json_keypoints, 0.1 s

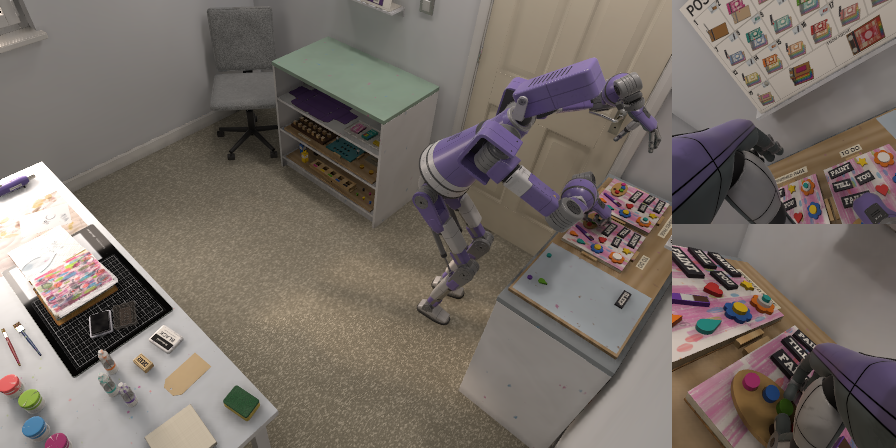R 484 105 36, 1 0 -100, 100 5 1, 9, tips 18 30 106, 18 62 107, 7 45 65, -10 42 57. L 477 162 399, 0 0 -100, -100 0 0, 96, tips 15 12 123, 21 -106 124, 4 -106 125, -13 -107 122. Base. Camera 321 -1618 1440, -37 59 -72, 84 54 1
{"right": {"points": [483.7, 104.8, 156.4, 470.1, 103.8, 36.3, 498.6, 105.3, 36.5], "thumb": [17.6, 30.1, 106.2], "index": [18.4, 62.4, 107.3], "middle": [6.6, 44.8, 64.6], "ring": [-9.8, 42.2, 57.3]}, "left": {"points": [476.5, 161.7, 518.7, 418.6, 161.9, 398.7, 534.6, 162.0, 398.8], "thumb": [15.1, 12.0, 123.1], "index": [21.1, -105.7, 124.2], "middle": [4.0, -106.2, 125.3], "ring": [-12.5, -106.9, 121.5]}, "base": [0.0, 0.0, 0.000]}

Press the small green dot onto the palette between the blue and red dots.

{"right": {"points": [483.9, 104.8, 156.0, 468.2, 103.6, 36.0, 500.8, 105.3, 36.1], "thumb": [17.6, 27.7, 106.3], "index": [18.4, 65.5, 107.3], "middle": [6.7, 44.9, 64.6], "ring": [-9.8, 41.4, 57.9]}, "base": [0.1, 0.1, 0.000]}
